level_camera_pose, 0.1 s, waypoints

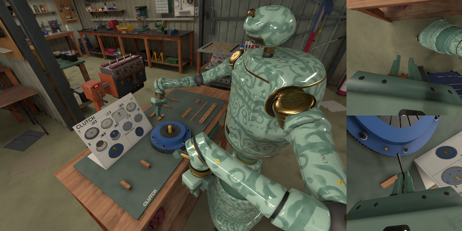R -152 647 912, -20 96 -18, -72 -27 -64, 5. L 51 541 293, 0 100 0, 78 0 62, 21. Base. Camera 750, -4 59 80, 100 7 0
R462662478480596482428473436005 L513635323500600500578500562021 B500500500

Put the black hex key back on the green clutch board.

R458666492474591468443459429000
